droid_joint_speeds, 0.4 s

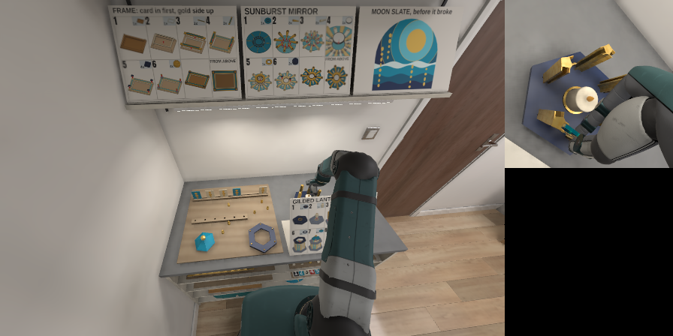R joints 17 52 85 30 -22, 610 -168 938, -42 -10 -90, 90 3 -43, 0, tips 15 35 125, 17 52 126, 6 44 67. Torso joints 748. Base. Camera 24 174 1706, 74 1 -68, 1 -100 0

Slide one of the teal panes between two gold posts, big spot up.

[0.00, 0.05, -0.04, -0.01, 0.00, 1.00, 0.000, 0.000, 0.000, 0.000, 0.000, 0.000, 0.000, 0.000, 0.000, 0.000, 0.000, 0.000, 0.000]
